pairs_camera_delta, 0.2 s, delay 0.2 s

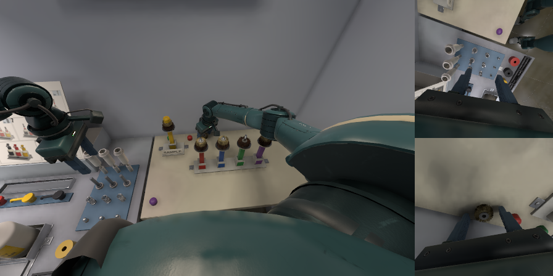R -17 -17 838, -16 53 83, -75 49 -45, 65. L -339 65 434, 0 68 74, 20 72 -66, 54. Base. Head -31 47. Camera 622, 0 -68 -73

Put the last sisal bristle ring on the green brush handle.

R: position x=-1 y=+2 z=+2 rotation rx=+0.1 ry=+0.0 rz=+0.0 grip=-38 | L: position x=+0 y=+0 z=+0 | base forward=+0 left=+0 turn_left=+0.0
